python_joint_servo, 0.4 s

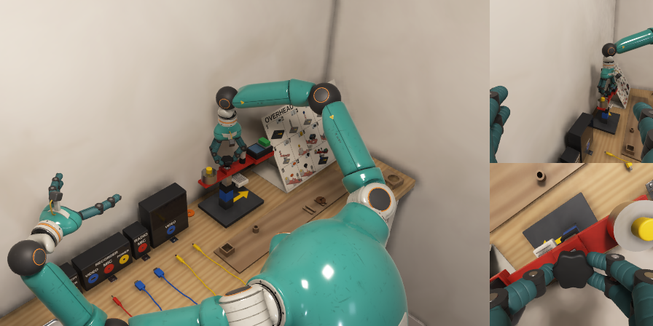R joints 132 50 -125 73 -45 75 151, 553 -196 228, 0 0 -100, 50 87 0, 30, tips 0 -24 145, 12 23 146, -12 23 146. L joints 56 49 39 93 103 -97 62, 467 343 469, 50 -87 -7, -87 -49 -11, 126, tips 0 75 145, 12 -74 147, -12 -74 147. Torso joints 475. Base. Camera -445 738 1297, 55 -56 -62, -70 -71 2
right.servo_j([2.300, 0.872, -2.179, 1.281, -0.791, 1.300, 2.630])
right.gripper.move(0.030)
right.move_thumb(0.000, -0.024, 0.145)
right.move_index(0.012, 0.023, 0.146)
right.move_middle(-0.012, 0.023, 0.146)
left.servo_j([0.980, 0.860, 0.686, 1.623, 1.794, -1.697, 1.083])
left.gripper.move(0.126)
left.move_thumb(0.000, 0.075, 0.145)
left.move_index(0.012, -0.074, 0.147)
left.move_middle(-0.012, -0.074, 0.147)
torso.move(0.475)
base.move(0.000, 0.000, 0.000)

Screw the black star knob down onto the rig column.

right.servo_j([2.303, 0.869, -2.186, 1.277, -0.784, 1.302, 2.680])
right.gripper.move(0.039)
right.move_thumb(0.000, -0.029, 0.145)
right.move_index(0.012, 0.028, 0.146)
right.move_middle(-0.012, 0.027, 0.146)
left.servo_j([0.979, 0.859, 0.685, 1.622, 1.794, -1.697, 1.083])
